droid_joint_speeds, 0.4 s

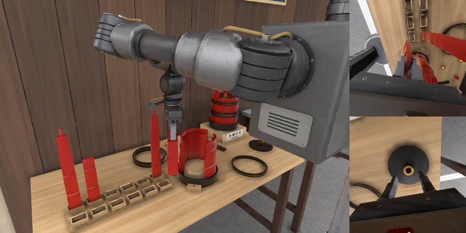R joints 81 49 -124 79 -49 2 -57, 498 -468 76, -1 0 -100, -1 -100 0, 54. L joints 102 27 -113 116 -70 2 65, 464 194 263, 0 1 -100, 93 -37 0, 16. Torso joints 825. Base. Camera -191 620 631, 78 -52 -35, -56 -83 0

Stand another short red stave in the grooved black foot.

[0.01, 0.00, 0.00, 0.00, -0.01, 0.00, 0.00, 0.51, -0.10, -0.52, 0.06, 0.04, 0.03, -0.10, 0.27, 0.91, -0.003, 0.000, 0.000, 0.000]
